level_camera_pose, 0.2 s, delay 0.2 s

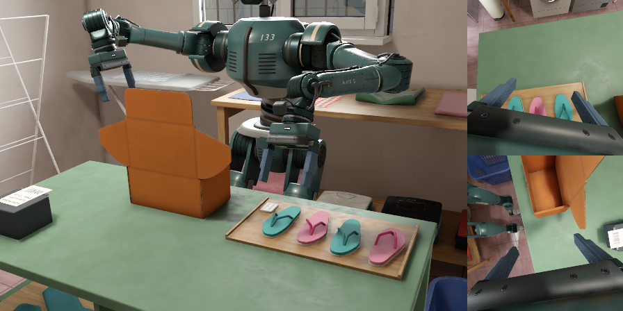R -336 281 1386, 25 96 -14, -47 0 -88, 110. L 97 396 981, -26 85 -46, -68 18 72, 110. Base. Camera 565, -1 33 95, 100 3 0
R416570597525596486453500412110 L524599495474585454432518572110 B500500500

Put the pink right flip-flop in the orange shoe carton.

L538609503493598484417503556110
